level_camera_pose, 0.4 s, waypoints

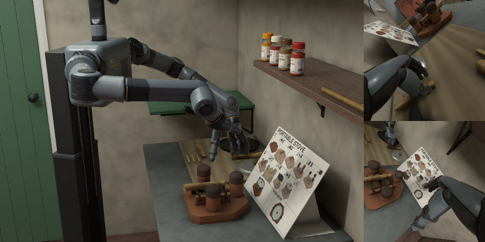R 130 530 1296, 0 100 0, 80 0 61, 96, tips 17 -13 122, 29 106 123, 6 107 125, -18 107 121. L 230 789 1951, 0 100 0, -14 0 99, 28, tips 17 -25 123, 25 -69 125, 6 -69 124, -13 -40 67. Base. Camera 845, -1 31 95, 100 3 0
R532633574500600500580500561096t500500500i500500500m500500500r500500500 L558697738500600500486500599028t500500500i500500500m500500500r500500500 B500500500

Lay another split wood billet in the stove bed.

L558699739
